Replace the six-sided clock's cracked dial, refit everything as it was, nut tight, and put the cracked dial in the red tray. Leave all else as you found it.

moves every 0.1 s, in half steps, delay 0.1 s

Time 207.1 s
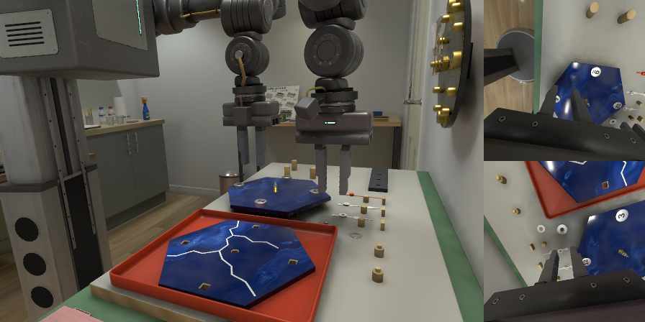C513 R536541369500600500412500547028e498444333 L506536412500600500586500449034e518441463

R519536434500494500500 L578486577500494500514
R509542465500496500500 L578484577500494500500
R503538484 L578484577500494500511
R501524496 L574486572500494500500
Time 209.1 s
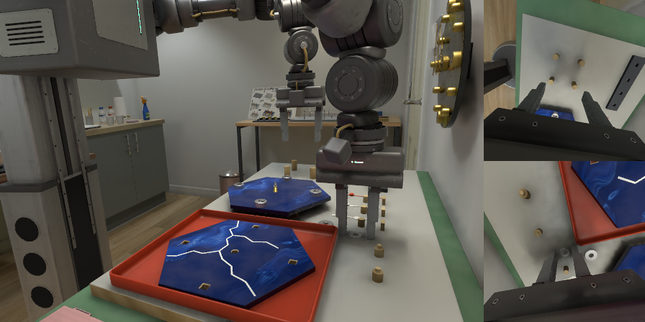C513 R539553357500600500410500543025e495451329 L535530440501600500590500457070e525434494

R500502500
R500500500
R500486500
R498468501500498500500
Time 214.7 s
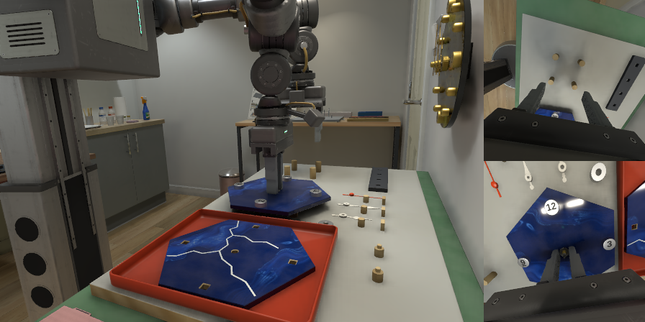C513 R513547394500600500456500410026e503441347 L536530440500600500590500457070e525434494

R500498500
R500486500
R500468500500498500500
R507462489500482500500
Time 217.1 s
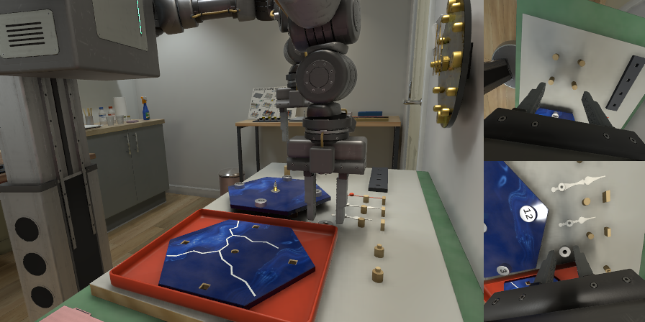C513 R530550365500600500590500457033e497442330 L535530440500600500590500457070e525434494

hold
R499504498
R499510498
R499514498
R500512500
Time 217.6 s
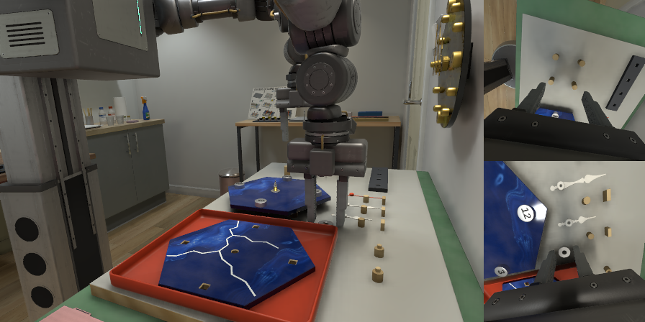C513 R530551365500600500590500457033e497442330 L535530440500600500590500457070e525434494

R500508500
hold
hold
R500500500500500500467
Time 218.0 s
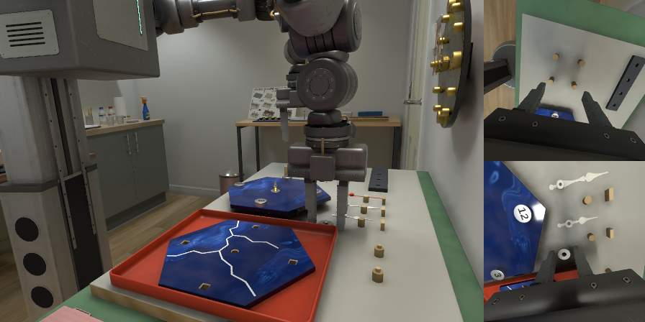C513 R530553365500600500590500457033e497444331 L536530440500600500590500457070e525434494

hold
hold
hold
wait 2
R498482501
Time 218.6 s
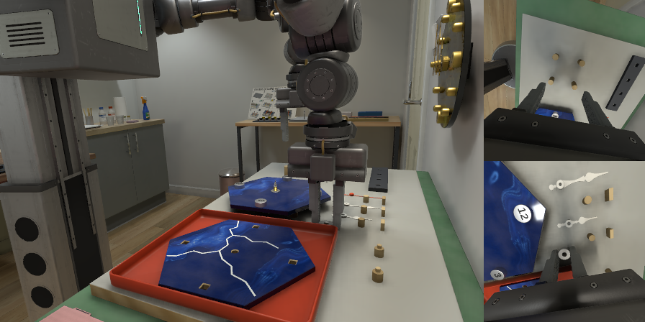C513 R530553365500600500590500457021e497444331 L536530440500600500590500457070e525434494

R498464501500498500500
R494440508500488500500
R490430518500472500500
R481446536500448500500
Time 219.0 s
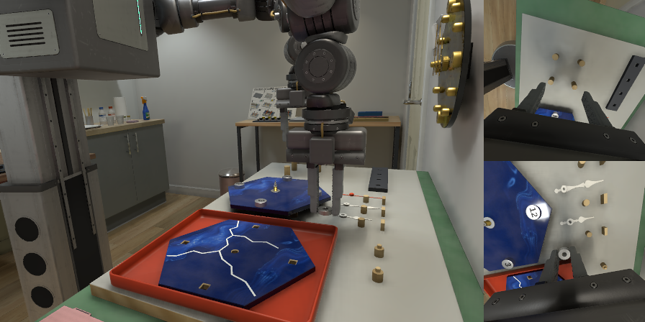C513 R530545365500600500592500461022e496439330 L536530440500600500590500457070e525434494

R474472552498426501500
R469494562498416501500
R469498564500412500500
R468502560501414502500e514498540
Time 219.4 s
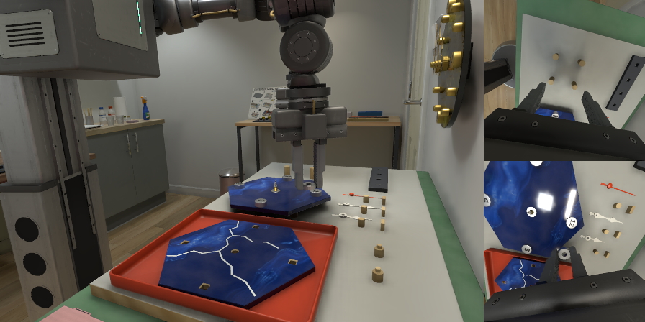C513 R525539376500600500599500511021e498432334 L536530440500600500590500457070e525434494

R467500558501414502500e513502538
R469500557500418500500e513500538
R472498554500424500500
R478504541500442500500
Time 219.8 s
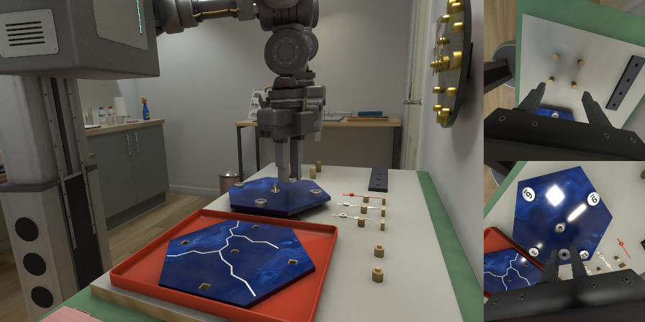C513 R519539387500600500577500564021e501431342 L536530440500600500590500457070e525434494

R486508526500462500500
R493506511500482500500
R497502503
hold
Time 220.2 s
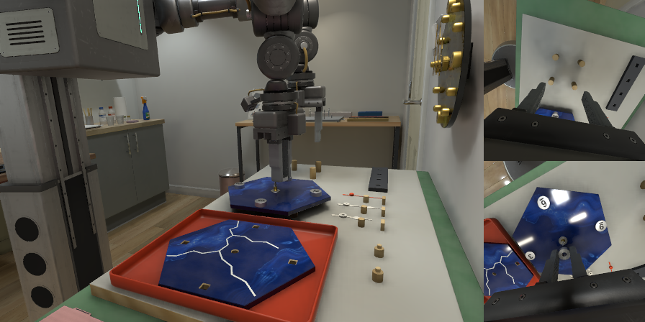C513 R517540392500600500560500580021e503431347 L536530440500600500590500457070e525434493

R500500500500500500500
hold
hold
hold
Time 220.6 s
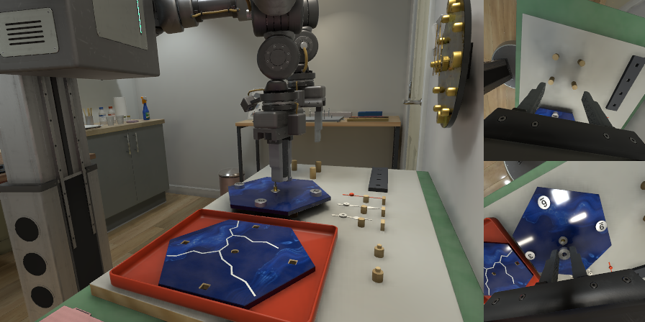C513 R517540392500600500560500580021e503431348 L536530440500600500590500457070e525434494

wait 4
R498500501
R493500505
R490500508
R490500508
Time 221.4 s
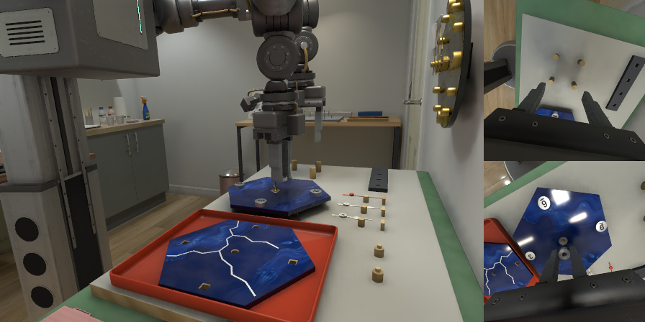C513 R516540393500600500560500580021e503431348 L536530440500600500590500457070e525434494

R490500508
R491500505
R493500505
R495500504
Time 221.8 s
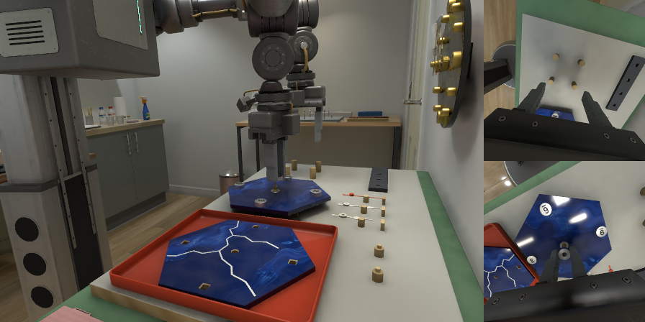C513 R514540394500600500560500580021e503431348 L536530440500600500590500457070e525434494

R496502501
R498504501
R500508500
R500510500
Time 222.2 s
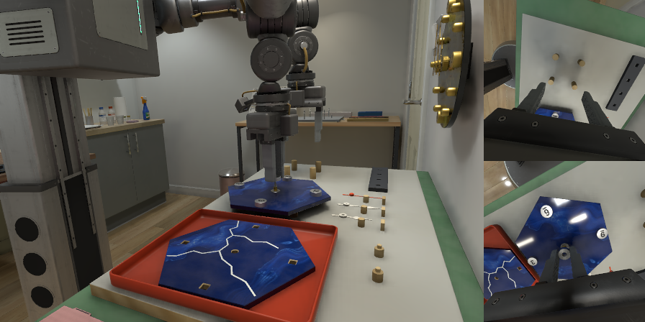C513 R514541394500600500560500580021e503432349 L536530440500600500590500457070e525434494

R500512500
R500512500
R500512500
R500512500
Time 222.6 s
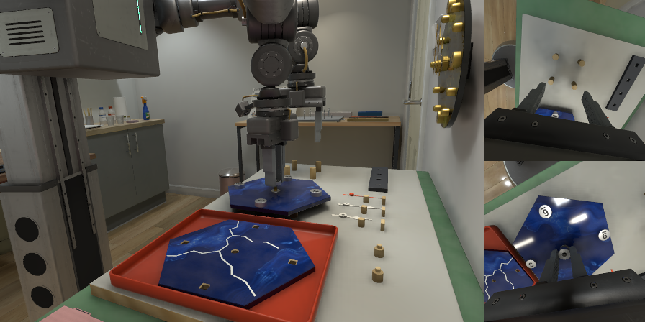C513 R514543394500600500560500580021e503434349 L536530440500600500590500457070e525434494

R500512500
R500508500
R500500500
hold
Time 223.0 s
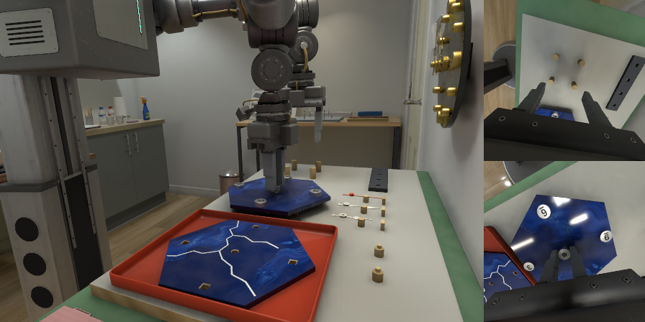C513 R514545395500600500560500580021e503435349 L535530440501600500590500457070e525434494

hold
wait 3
R500500500500508500500
R500500500500548500500
R500502500500594500500
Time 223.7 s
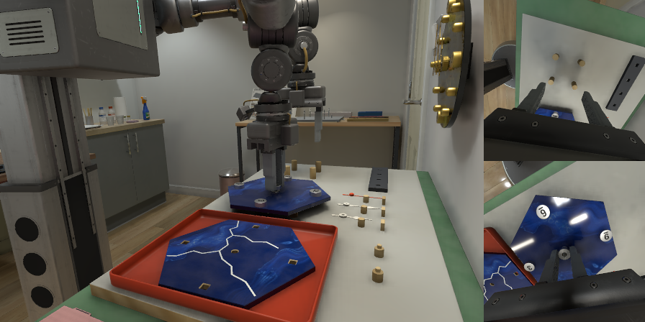C513 R514545395500600500563500578021e503435349 L536530440500600500590500457070e525434494

R500502500500622500500
R500502500501626497500
R502502499501628497500
R502502499500628500500
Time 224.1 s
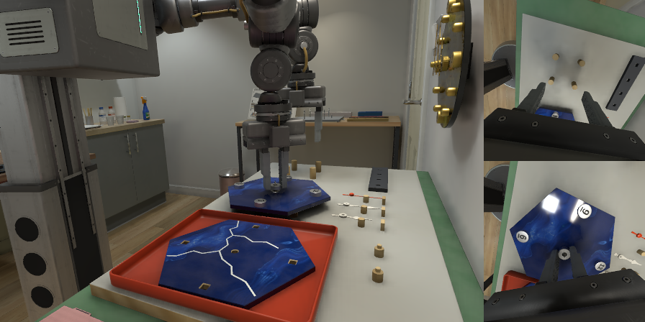C513 R514545394500600500600500508021e503440346 L536530440500600500590500457070e525434494

R502502499500628500500e497522491
R500502500499628498500
R500502500499628498500
R502502499500628500500
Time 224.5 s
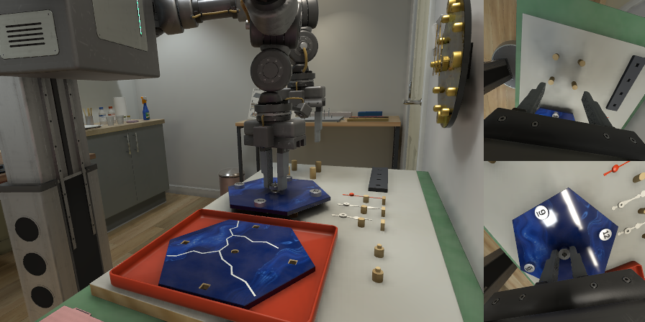C513 R514545394500600500569500428021e502445344 L535530440500600500590500457070e525434494

R502502499502628499500
R500502500499628498500
R500502500499628498500e499506503
R500502500500626500500e500494500
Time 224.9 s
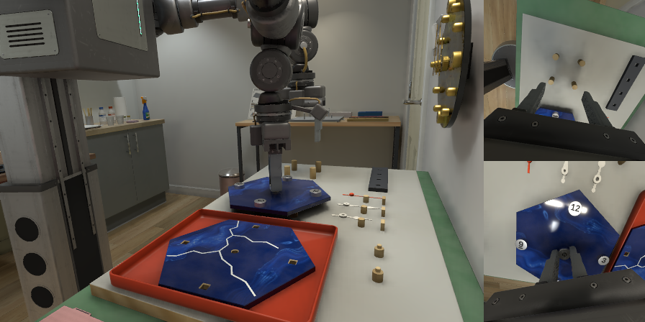C513 R514545394500600500488500401021e500451341 L535530440500600500590500457070e525434494

R500502500500628500500
R500502500500628500500e501502504
R500502500500628500500
R500502500500628500500e502496506
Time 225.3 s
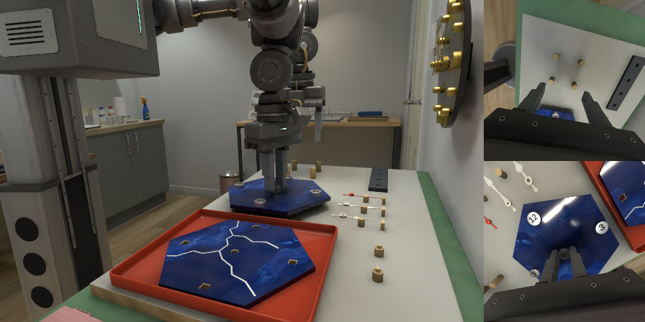C513 R514545394500600500416500446021e500451341 L535530440500600500590500457070e525434494

R500502500500628500500e501498504
R500502500500628500500
R500502500500628500500e501500504
R500502500500630500500e501500504
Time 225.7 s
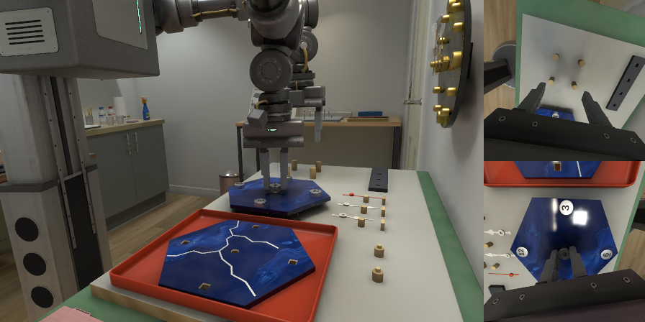C513 R514545394500600500405500530021e500451341 L535530440500600500590500457070e525434493

R501502502500628500500e500502500
R501502502500620500510e501500502
R500502500500578500508
R500502500500534500500
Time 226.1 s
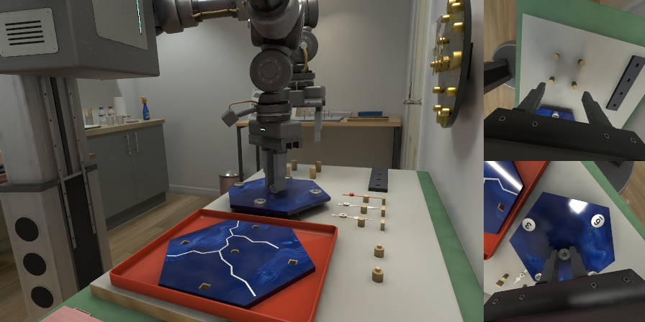C513 R514545394500600500459500591027e500451342 L535530440500600500590500457070e525434494

hold
R501498502500492500500
R500498500500448500500e504482505
R500498500500402500500
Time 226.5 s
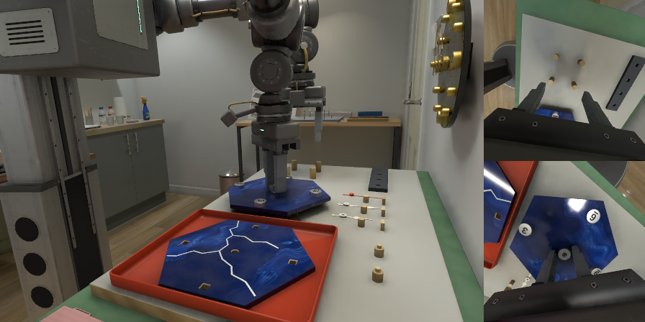C513 R514546394500600500461500592029e501451342 L536530440500600500590500457070e525434494

R500500500500376500500
R501500502500370500500e506472511
R500500500500370500500
R500498500500370500500
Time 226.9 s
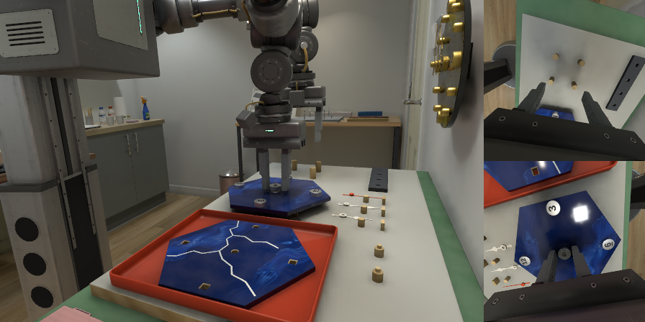C513 R514546394500600500406500533029e502446343 L536530440500600500590500457070e525434494

R500498500500370500500e505472513 Le501500502
R498500501500370500500
R497500499500368500500
R500500500500368500500
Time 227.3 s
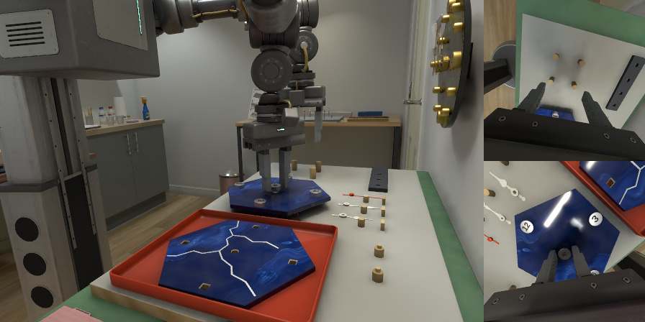C513 R514546394500600500415500447029e503440346 L536530440500600500590500457070e525434494

R500500500500368500500e503486508
R500500500500370500500
R500500500500370500500e501498502
R500500500500370500500
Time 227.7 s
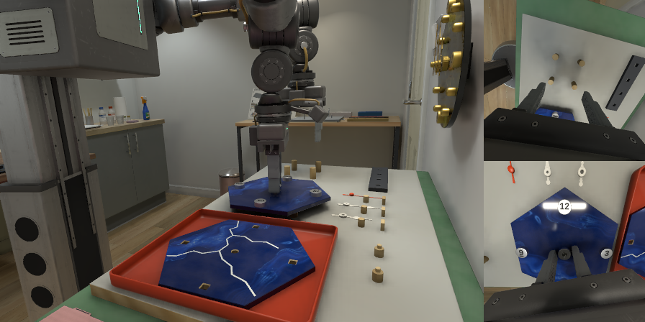C513 R514546394500600500489500401029e503437348 L536530440500600500590500457070e525434494

R500500500500370500500e499506498
R500500500500368500500e500502500
R498500501500370500500e501502496
R500498500500370500500e500500500
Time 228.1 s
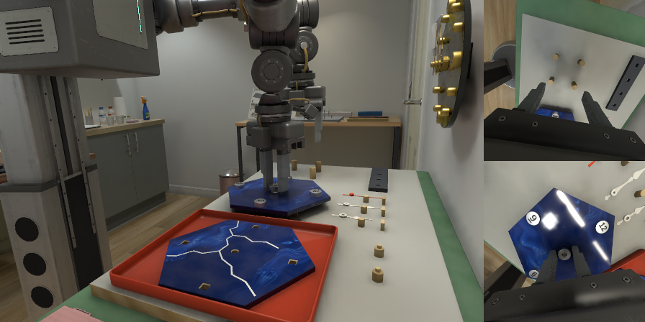C513 R514546394500600500571500430029e503437348 L536530440500600500590500457070e525434494

R500500500500368500500e500502500
R500500500500370500500e500500500
R500500500500368500500
R500500500500370500500e500500500
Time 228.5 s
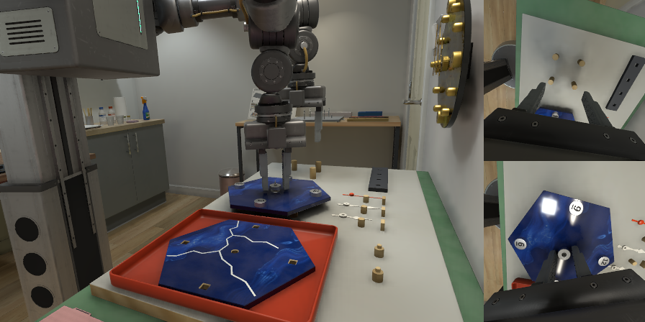C513 R514546394500600500599500511029e503437348 L535530440500600500590500457070e525434494

R500498500500368500500
R497500499500378500471
R497500499500418500500
hold
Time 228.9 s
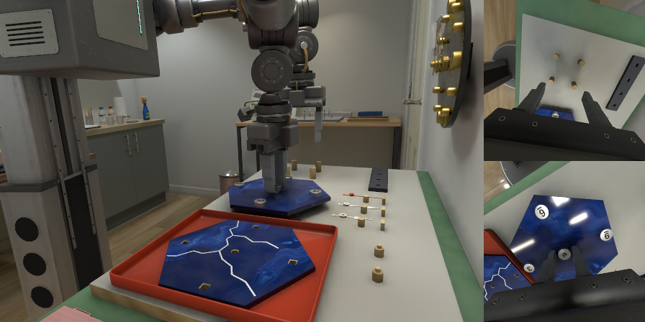C513 R514546394500600500556500583029e503436349 L536530440500600500590500457070e525434494

hold
R500500500500508500500
R500500500500550500500
R500500500500596500500
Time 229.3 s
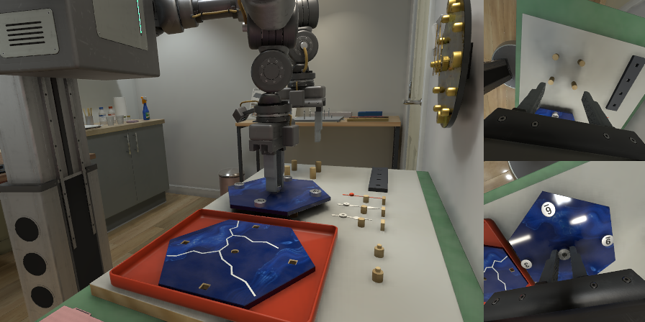C513 R514546394500600500554500584021e503435350 L536530440500600500590500457070e525434494

R500500500500626500500
R500500500500630500500
R500500500500630500500
R500500500500630500500
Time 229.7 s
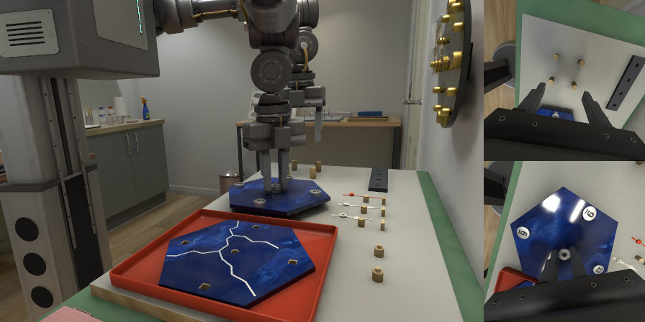C513 R514546394500600500599500516021e503440347 L536530440500600500590500457070e525434494

R500500500500630500500
R500500500502630499500
R500500500500630500500e495524493
R500500500500632500500
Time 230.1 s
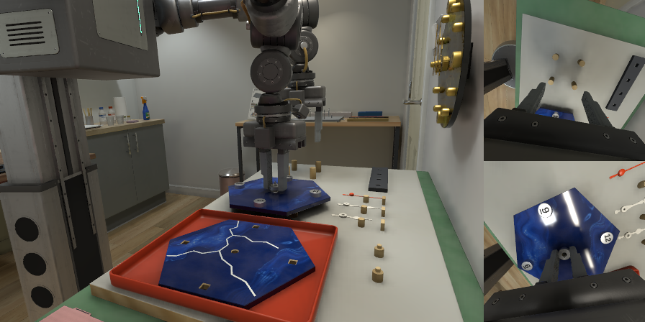C513 R514546394500600500574500433021e502446343 L536530440500600500590500457070e525434494

R501500502499632498500
R500500500499630498500
R500500500502630499500e498508494
R500500500502630499500e501494497
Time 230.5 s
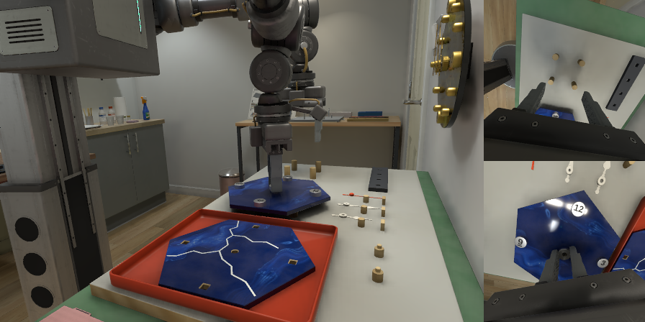C513 R514546394500600500494500400021e500451342 L536530440500600500590500457070e525434494

R500500500500630500500
R500500500500630500500e501498502
R500500500500630500500
R500500500499632498500e502496506
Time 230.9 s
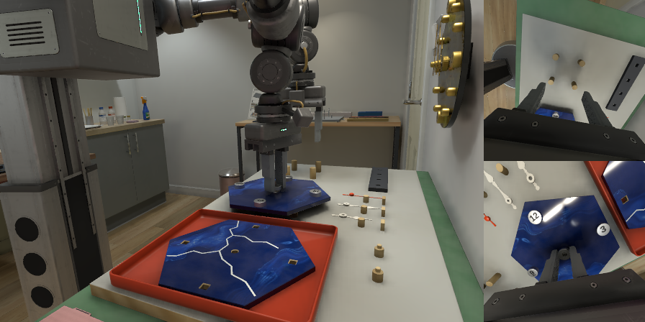C513 R514546394500600500418500443021e500451341 L536530440500600500590500457070e525434494

R500500500500630500500e502498506
R501500502500630500500
R501500502500632500500e501498502
R500500500500632500500
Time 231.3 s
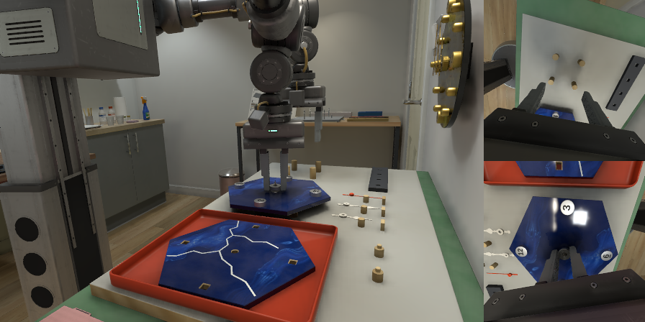C513 R514546394500600500404500528021e500451341 L536530440500600500590500457070e525434494

R500500500500632500500e501498502
R500500500500622500510e501496504
R500500500500580500508
hold
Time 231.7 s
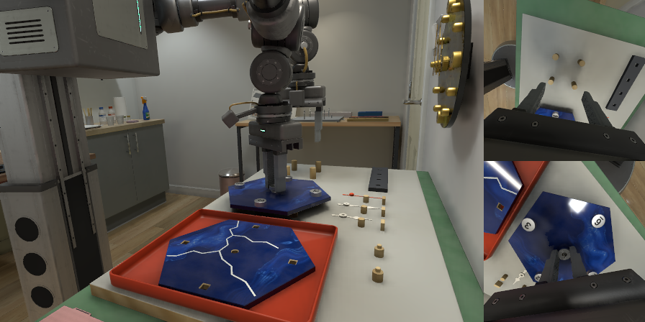C513 R514546394500600500458500591021e500451342 L536530440500600500590500457070e525434494

hold
hold
hold
R500498500500450500500
R500498500500400500500e506478511
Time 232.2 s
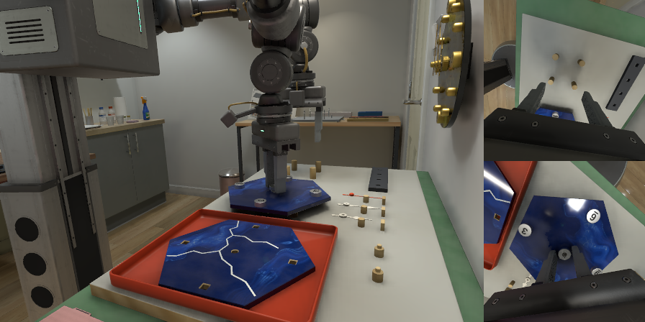C513 R514546394500600500465500594029e500451342 L536530440500600500590500457070e525434494

R500500500499374498500
R500500500500372500500
R500500500500368500500e506474511
R500500500500368500500
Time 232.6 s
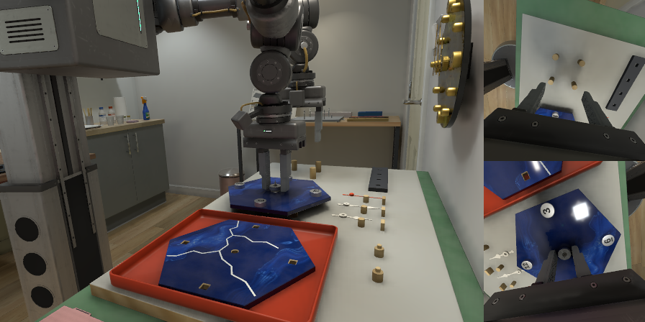C513 R514546394500600500410500544029e501447343 L536530440500600500590500457070e525434494

R498500501500368500500
R498498501500370500500e506470517
R500498500500370500500
R500500500500368500500
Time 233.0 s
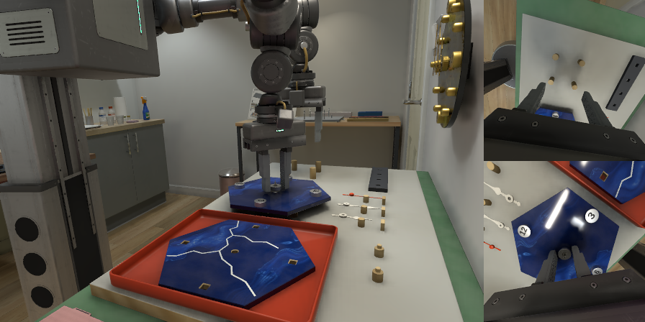C513 R514546394500600500410500457029e502441346 L536530440500600500590500457070e525434494

R500500500499368498500e502488512
R499500498499370498500
R500500500500370500500e501498502
R500498500500370500500e500500500 Le500496500
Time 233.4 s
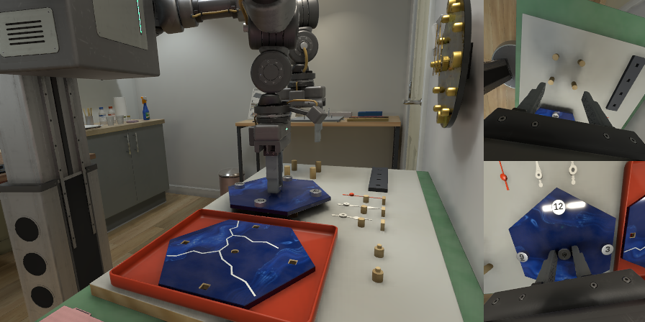C513 R514546394500600500478500402029e503437348 L536530440500600500590500457070e525434494

R498500501500370500500e500506494
R500500500500370500500e500500500
R500500500498370501500e501502502
R500500500500368500500e500500500
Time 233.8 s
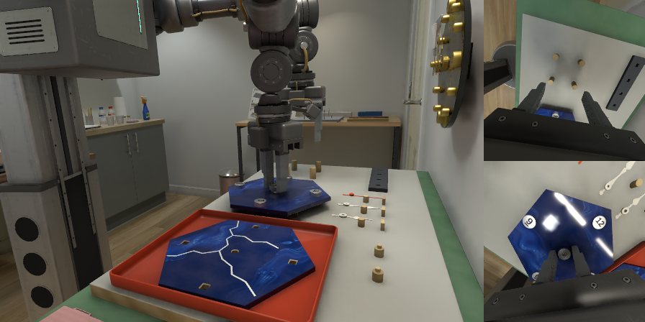C513 R514546394500600500562500422029e503438348 L535530440500600500590500457070e525434493

R498498501500370500500e499502498
R500500500500370500500e501498497
R500500500500370500500
R500500500500370500500e500500500
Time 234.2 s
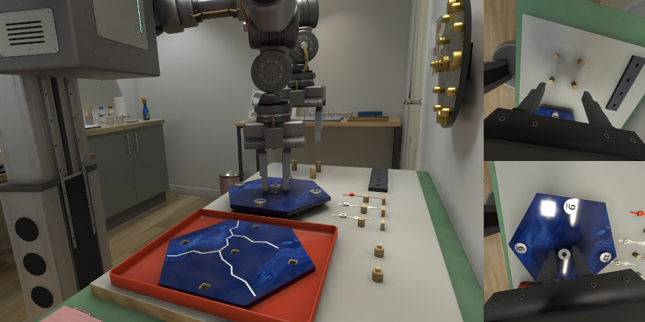C513 R514546394500600500600500501029e503438348 L536530440500600500590500457070e525434494

R500500500500370500500
R498502501498376501471
R500498500500420500500
R498498501500464500500
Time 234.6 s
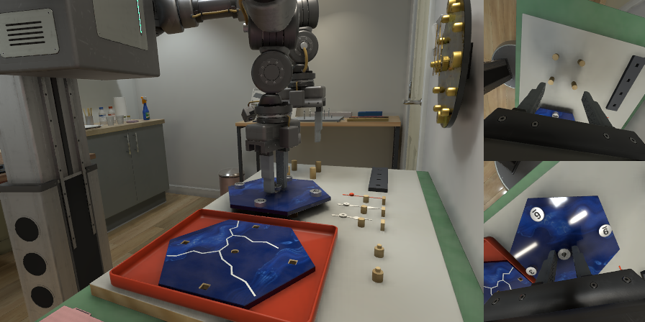C513 R514546394500600500563500577029e503436349 L536530440500600500590500457070e525434494

hold
R500498500500508500500
R500498500500552500500
R500498500500598500500
